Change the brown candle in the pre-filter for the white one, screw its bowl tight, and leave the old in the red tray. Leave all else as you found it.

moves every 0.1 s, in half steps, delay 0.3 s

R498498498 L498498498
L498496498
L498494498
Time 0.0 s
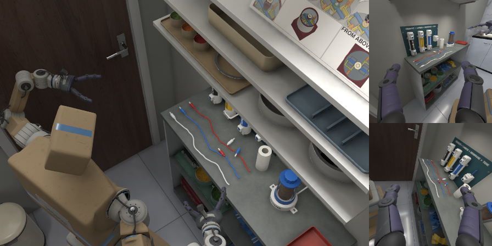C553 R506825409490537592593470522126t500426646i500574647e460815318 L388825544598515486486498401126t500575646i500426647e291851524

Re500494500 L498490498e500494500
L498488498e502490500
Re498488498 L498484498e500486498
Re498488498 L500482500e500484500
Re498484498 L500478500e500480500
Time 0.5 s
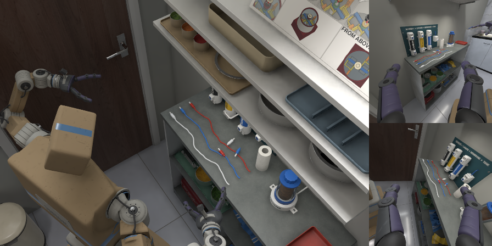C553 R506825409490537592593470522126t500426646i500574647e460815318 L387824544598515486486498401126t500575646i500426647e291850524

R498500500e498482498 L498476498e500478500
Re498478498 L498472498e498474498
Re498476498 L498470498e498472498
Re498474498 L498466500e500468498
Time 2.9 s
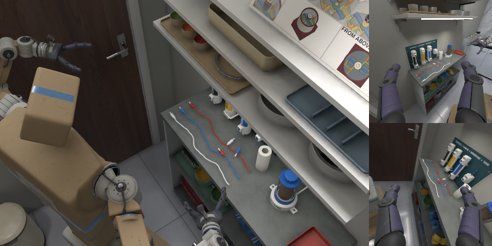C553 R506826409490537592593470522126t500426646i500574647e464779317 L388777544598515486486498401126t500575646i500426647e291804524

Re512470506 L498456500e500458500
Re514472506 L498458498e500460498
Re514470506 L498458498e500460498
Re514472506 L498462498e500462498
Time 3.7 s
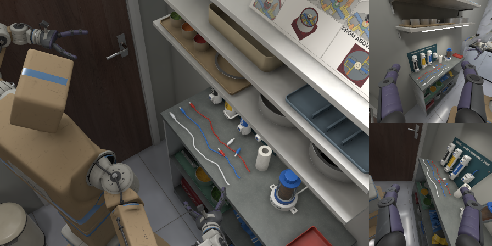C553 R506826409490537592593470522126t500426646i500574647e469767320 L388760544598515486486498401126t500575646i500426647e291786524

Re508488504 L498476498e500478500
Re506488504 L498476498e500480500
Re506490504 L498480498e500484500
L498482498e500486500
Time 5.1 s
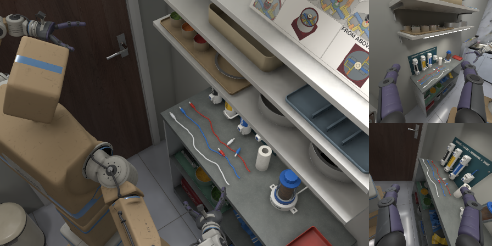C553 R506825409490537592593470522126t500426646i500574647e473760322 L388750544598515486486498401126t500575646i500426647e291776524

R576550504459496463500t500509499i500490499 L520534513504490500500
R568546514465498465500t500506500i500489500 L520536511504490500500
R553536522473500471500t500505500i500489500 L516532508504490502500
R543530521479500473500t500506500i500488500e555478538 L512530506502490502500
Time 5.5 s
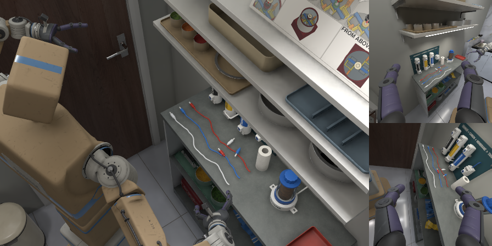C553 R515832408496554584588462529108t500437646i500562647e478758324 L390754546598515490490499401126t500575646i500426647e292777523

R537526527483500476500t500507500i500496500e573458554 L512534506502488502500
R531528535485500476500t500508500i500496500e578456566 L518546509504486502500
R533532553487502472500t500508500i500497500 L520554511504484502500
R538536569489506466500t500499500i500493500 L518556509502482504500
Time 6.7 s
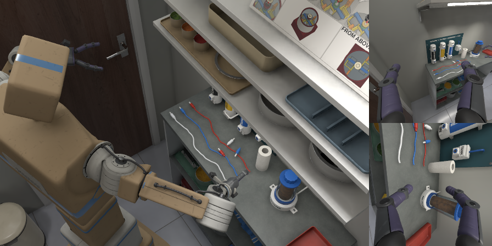C553 R542851441551562560555423533072t500454646i500542647e512759365 L400786552595523522522502402126t500575646i500426647e297796508

R479466539506544488500 L488558496484474508500
R463470535506546498500 L484556496480472505500
R451476529506544506500 L482556497478470505500
R445480526506538514500 L480556503474468503500
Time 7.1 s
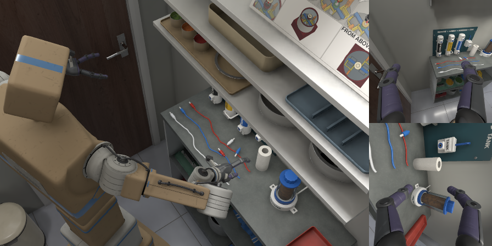C553 R543845452574551545549414517074t500454646i500544647e512770379 L400799551589531535538495408126t500575646i500426647e299803499

R439488522507532520500 L482556509472468501500
R433492520507528526500 L484554514472468499500
R425492522511526532500 L487552520474468497500
R419492526515526538500 L491550526478468497500
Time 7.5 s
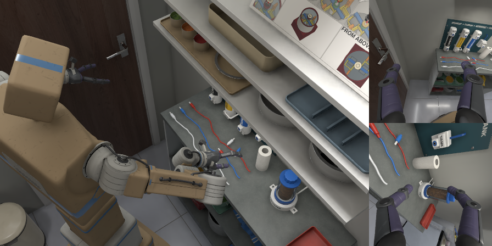C553 R534842457580554525557418499074t500454646i500544647e509777392 L396811552579540547557482420126t500575646i500426647e302808489

R417488530521526547500 L497552528480472497500
R421482528527526553500 L501552526482476499500
R441472518534528555500 L505552524484478502500
R466464507541534553500 L509554520486480504500
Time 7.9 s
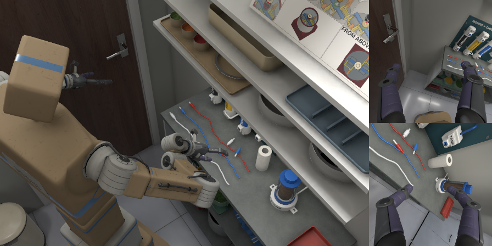C553 R516841463565574516576439477074t500454646i500544647e501789397 L394824558567549556573467441126t500575646i500426647e311813480

R500464486541538543500e451548469 L512552512488484506500
R527466465539540533500e445548454 L512548506488488508500
R543474451531538523500e449540455 L510536502490492506500
R543480451522532513500e461528467 L508526502494494506500
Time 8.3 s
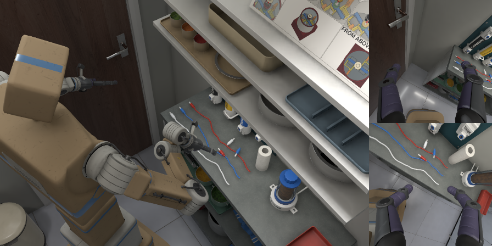C553 R507835465538589526583480447074t500454646i500544647e491799393 L395836563559556559581463455126t500575646i500426647e320815477

R531488465512522504500e477516479 L504516500
L500506500
R502496496 L498500498500500500500
hold
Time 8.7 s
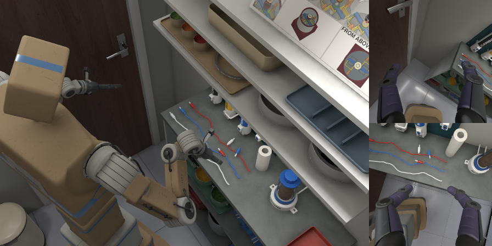C553 R514832457533588534571500430074t500454646i500544647e484805386 L397843563554561558584463460126t500575646i500426647e324816477

hold
R498496498500500500500
L498496500
L496494500
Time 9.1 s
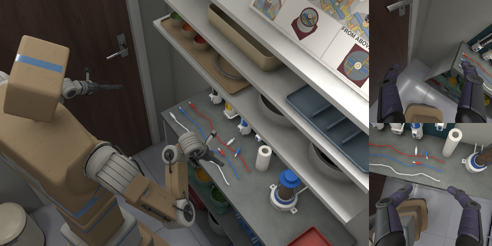C553 R515832456535588534570500428074t500454646i500544647e483806385 L397843563554561558584464461126t500575646i500426647e325816477

hold
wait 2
L498496498 B502499498
B507496493
R500498500 B516492485
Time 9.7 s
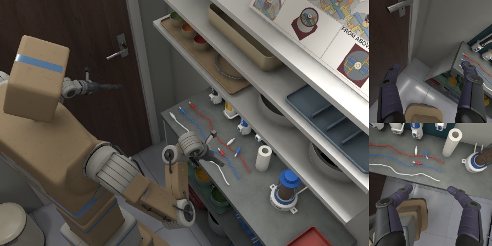C553 R515831456535588534570500428074t500454646i500544647e483806384 L397843563554561558584463461126t500575646i500426647e325816477

B524488477
B531484470
B538480463
B542478459
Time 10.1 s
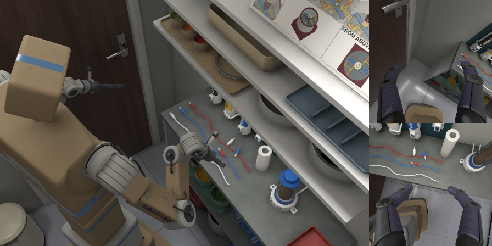C553 R518831455536588533568500427074t500454646i500544647e485806384 L402843564555561557583463459126t500575646i500426647e329816480

B545476456
B546475455
B545476457
B543477458
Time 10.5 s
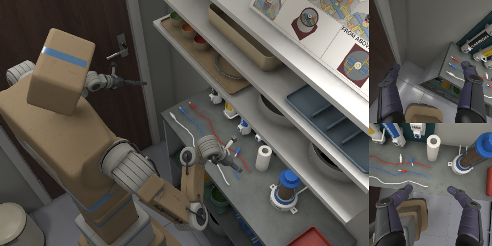C553 R536831449538588529561500420074t500454646i500544647e495806382 L431843569560561551579463451126t500575646i500426647e349816492

B539479462
B533482467
B526486474
B519491482
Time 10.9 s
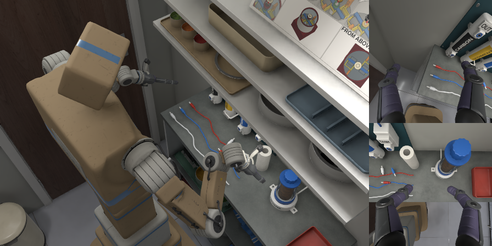C553 R557832438542588524550500414074t500454646i500544647e508806376 L468843570566562543573464442126t500575646i500426647e376816503

B510495491
hold
hold
hold
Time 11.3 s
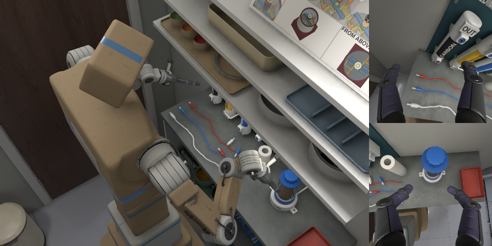C553 R569832429543588521543500410074t500454646i500544647e515806371 L491843568569561538568464436126t500575646i500426647e394816509

hold
hold
hold
hold
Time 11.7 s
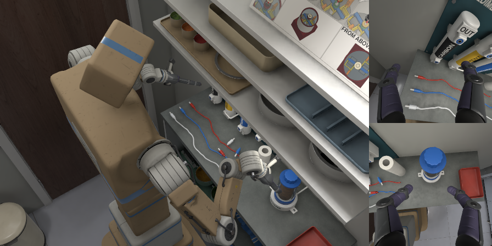C553 R569831429544588521543500410074t500454646i500544647e516806371 L491843568569561538567463436126t500575646i500426647e395816509

hold
R528504510497502505500t500505500i500495500e500510548
R559514522493502512500e507510592
R574522530489502524500
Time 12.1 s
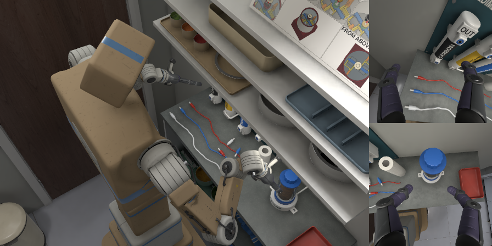C553 R570832429543588521543500410074t500454646i500544647e516806372 L492843568569561538567464436126t500575646i500426647e395816509

R570522531486500529500t500504500i500495500
R559518528485500532500
R544514522485500534500t500512498i500482497
R527508513485500532500t500505499i500492499
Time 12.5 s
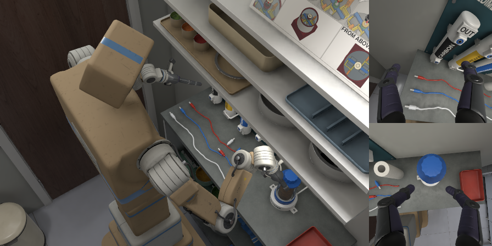C553 R579835432535592516542500409066t500458646i500540647e518806386 L492843568569561538567464436126t500575646i500426647e396816509

R512504507486500529500t500499500i500502500
R507500504490500522500t500495501i500506501
R503498503492506515500i500506501
R500496500496536507500i500503500
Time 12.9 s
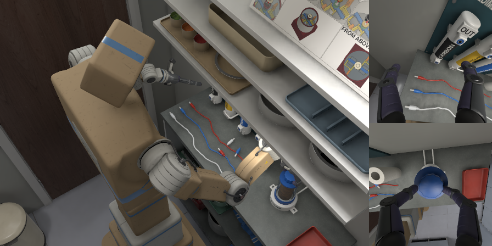C553 R589839437510599505542500409048t500467645i500532646e530793407 L492843568569561538567464436126t500575646i500426647e395816509

R498496499499568502500i500501500
R497496497502588499500
R497496497499592498500i500499500
R498496499500592500500
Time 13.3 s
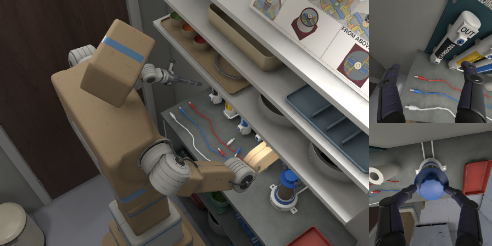C553 R590839437500600500527500404059t500462646i500538647e533787412 L492843568569561538567463436126t500575646i500426647e395816509

R498496499500586500500
R496496499500556500500
R497496497498522501500
hold
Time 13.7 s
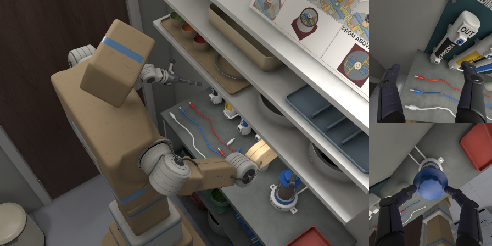C553 R590839437500600500471500404059t500462646i500537647e534784414 L492843568569561538567464436126t500575646i500426647e395816509

R495496497500500500500
R496496499
Rt500506500i500494500
Rt500503500i500496500
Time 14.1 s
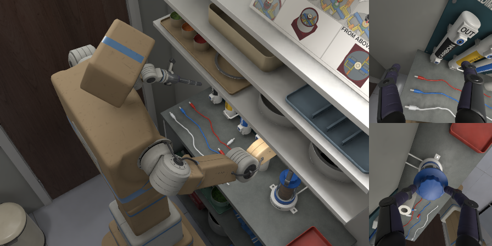C553 R590840437500600500448500415058t500462646i500537647e535782416 L492843568569561538567463436126t500575646i500426647e395816509

R497496497t500513497i500482496
Rt500505500i500495500
Rt500501500i500501500
R498496499t500510498i500484497
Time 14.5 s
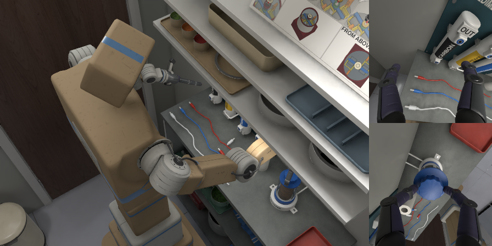C553 R590840437500600500448500415052t500466646i500534647e535782416 L492843568569561538567464436126t500575646i500426647e395816509

Rt500522493i500467488
Rt500529489i500457481
hold
Rt500529489i500457481
